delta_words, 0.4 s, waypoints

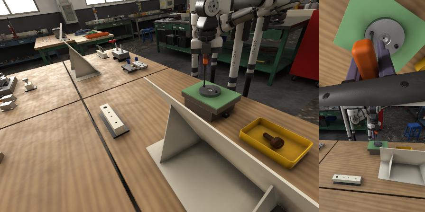R 161 256 611, 1 100 0, 97 -1 -23, 17. Base. Camera 429, -6 56 83, 99 11 0

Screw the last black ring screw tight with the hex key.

R right 0 ccw 56 close 17 B500500500
